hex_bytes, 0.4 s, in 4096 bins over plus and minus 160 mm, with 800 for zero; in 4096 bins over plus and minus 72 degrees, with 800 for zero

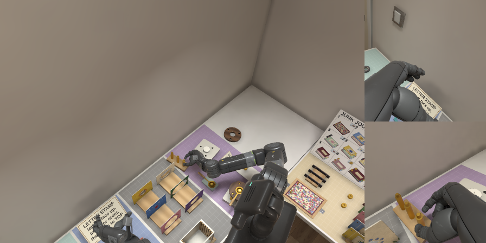R 37 1468 894, -67 73 10, 15 0 99, 14, tips 15 27 124, 15 67 126, 6 44 74, -10 41 66, -21 39 60. L -239 1137 451, -6 55 83, 99 -9 14, 96, tips 15 12 123, 21 -106 124, 4 -106 125, -13 -107 122, -28 -104 102. Base. Camera 2336, 1 78 62, 100 -1 0

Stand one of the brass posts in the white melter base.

7C77FD88E800800800F4D8028548018037A2805800800800800800800800800800800800800800800800000800800800800800800800800800800800800800800800800800800
